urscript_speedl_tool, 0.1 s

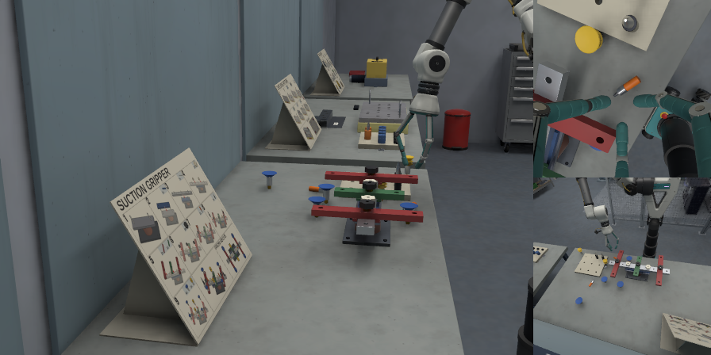R 429 466 1787, -15 98 -12, 94 11 -32, 33, tips 0 -23 199, 20 11 200, -20 11 199. Base. Camera 603, 0 27 96, 100 0 0

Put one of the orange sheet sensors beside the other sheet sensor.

speedl(in_tool([0.005, -0.005, 0.103, -0.33, 0.44, -0.69]), a=5)
rq_move(207)
set_thumb([0.000, 0.000, 0.000])
set_index([0.000, 0.000, 0.000])
set_middle([0.000, 0.000, 0.000])
set_base([0.000, 0.000, 0.00])
